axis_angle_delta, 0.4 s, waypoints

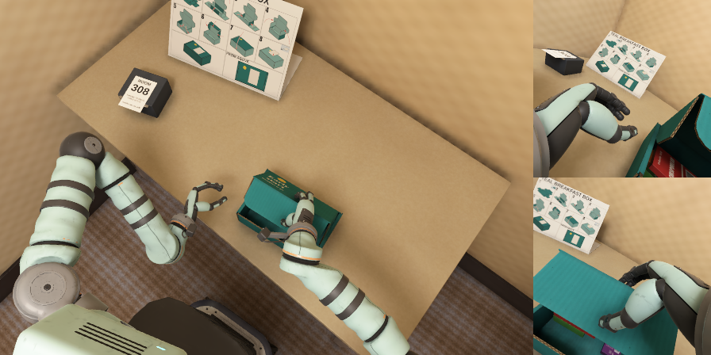R 507 -19 195, 12 42 -90, 99 2 14, 58, tips 13 3 104, 18 74 106, 3 74 105. L 456 169 131, 78 -52 -34, -55 -83 0, 20, tips 12 -23 105, 18 -55 106, 3 -55 105. Base. Camera 235 -139 1144, 30 21 -93, 56 -83 -1

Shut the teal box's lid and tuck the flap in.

right position: 0.0 0.0 -3.0; rotation: 0.06 -1.00 -0.05 7.8; gripper: 4.6; thumb: -0.1 0.7 0.0; index: 0.0 -0.2 0.0; middle: 0.0 -0.4 0.0
left position: 0.1 0.0 0.0; thumb: 0.0 0.0 0.0; middle: 0.0 0.0 0.0
base: -0.1 0.0 -0.1
